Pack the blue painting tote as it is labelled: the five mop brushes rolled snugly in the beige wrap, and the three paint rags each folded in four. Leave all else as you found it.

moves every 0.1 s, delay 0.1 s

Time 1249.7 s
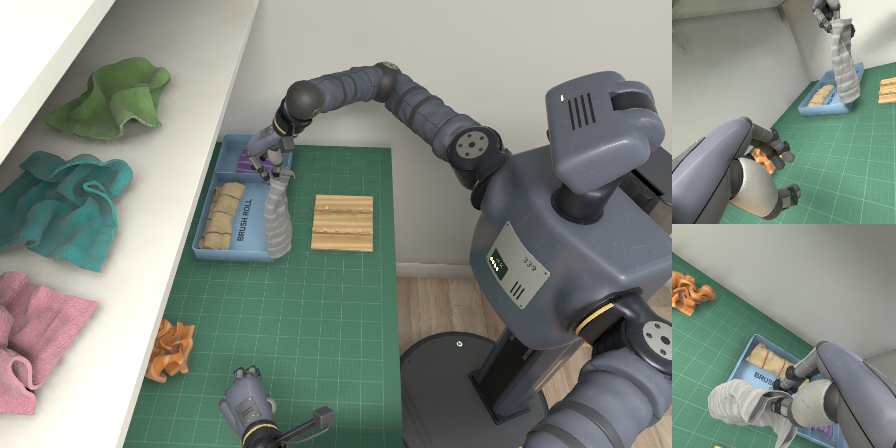C552 R460690439510599498402510514000t514539625i525549625m508551626r490543556l478541551e526668497 L461717329499589546559537429024t514473624i524434625m507434625r490460566l478460559e545656269

R511499523500504500500 L494500522500505500500 B502500520
R510500522500504500500 L494500521500504500500 B502500519
R510500521500504500500 L494500521500504500500 B501500518
R510500519500504500500 L495500520500504500500 B501500518
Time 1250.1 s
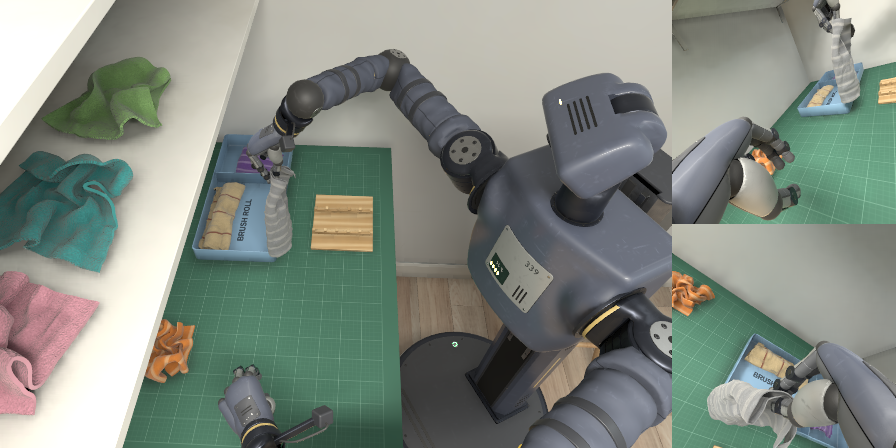C552 R460690440510600498402510515000t514539625i525549625m508551626r490543556l478541551e530661498 L461717329499589546559537428024t514473624i524434625m507434625r490460566l478460559e545657272

R510499518500504500500e522488508 L496499519500503500500 B501500517
R509500517500503499500e520491507 L496499517500503500500 B501500515
R508500517500503500500 L495500516500503500500 B501500514
R508499516500503500500 L495500516500503501500 B501500512
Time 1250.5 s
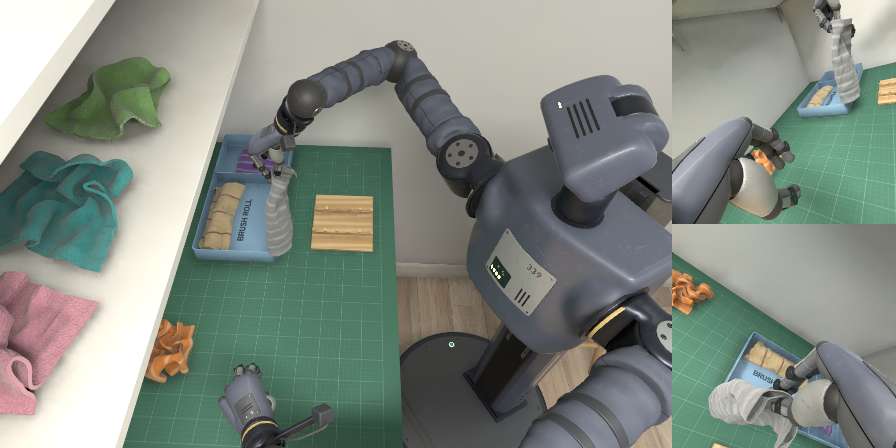C552 R461690441510599498402510515000t514539625i525549625m508551626r490543556l478541551e533655498 L461717330499589546558537428024t514473624i524434625m507434625r490460566l478460559e546658274

R507500515500503500500 L496500515500503501500 B501500511
R506500513500503500500 L497500513500503500500 B501500510
R506500511 L497500511 B501500508
R505499509500502500500 L497500509500502500500 B501500506
